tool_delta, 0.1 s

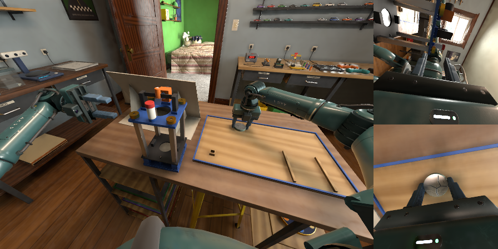R 274 412 518, 3 99 16, 98 0 -22, 57. L -232 198 334, 97 0 -23, 0 -100 -1, 42. Base. Head -13 38. Camera 434, 0 61 79, 100 0 0

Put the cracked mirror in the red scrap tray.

R502501488500500500491 L500500500 B500500500
